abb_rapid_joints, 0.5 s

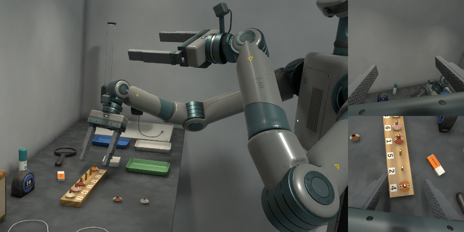R joints 56 21 -36 73 -117 86 -35, 779 -131 58, 22 46 -86, 90 -43 0, 80. L joints 61 46 -28 136 47 -64 -122, 626 149 469, 82 -56 -7, -52 -79 32, 128. Torso joints 671. Camera 633 1134 523, -8 -97 -22, -99 6 9
T_ROB_R: MoveAbsJ [55.8,21.4,-36.3,73.3,-117.0,86.2,-34.6], vmax, fine, tool0;
T_ROB_R: g_MoveTo 79.7;
T_ROB_L: MoveAbsJ [60.7,45.8,-28.2,135.9,46.9,-64.4,-121.9], vmax, fine, tool0;
T_ROB_L: g_MoveTo 128.0;
Set_torso [671.1];

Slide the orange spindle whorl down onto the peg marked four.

T_ROB_R: MoveAbsJ [57.7,25.3,-32.7,89.3,-113.0,97.4,-22.9], vmax, fine, tool0;
T_ROB_R: g_MoveTo 79.6;
